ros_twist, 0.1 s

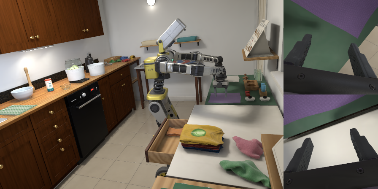R 485 -113 879, 0 0 -100, 97 -26 0, 66. L 495 181 900, 1 0 -100, -99 -12 -1, 66. Base. Camera 364 -1817 1501, -28 91 -31, 96 25 -14

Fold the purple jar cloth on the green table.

right_twist: {linear: {x: 0.030, y: 0.048, z: -0.026}, angular: {x: 0.00, y: -0.04, z: 0.23}}
right_gripper: {position: 0.066}
left_twist: {linear: {x: 0.060, y: -0.031, z: -0.055}, angular: {x: 0.01, y: -0.02, z: -0.31}}
left_gripper: {position: 0.066}
cmd_vel: {linear: {x: 0.000, y: 0.000}, angular: {z: 0.00}}
